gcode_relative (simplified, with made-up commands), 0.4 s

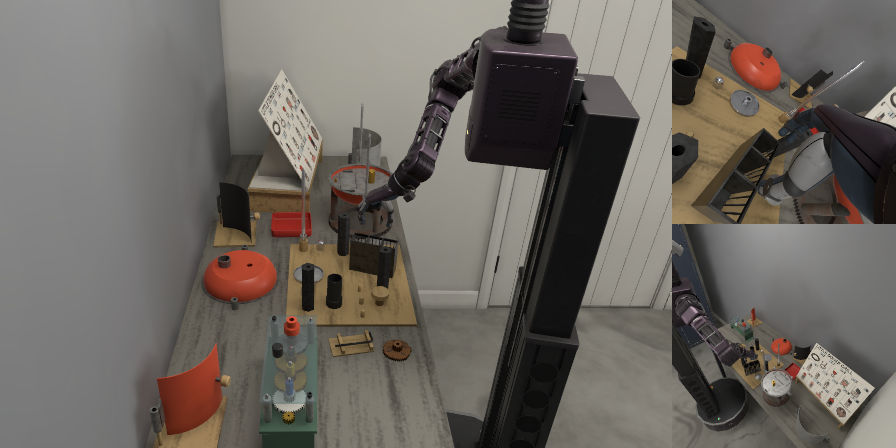R 318 -224 167, 1 -2 -100, 100 -6 1, 58, tips 12 4 104, 20 75 105, 6 74 105, -8 33 55, -18 33 50. Base. Camera 170 1115 983, 16 -84 -52, -98 -20 3

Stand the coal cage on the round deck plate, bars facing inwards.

G91 G1 X-1.0 Y3.7 Z-24.6 A0.8 B0.1 C-1.6 S58.2
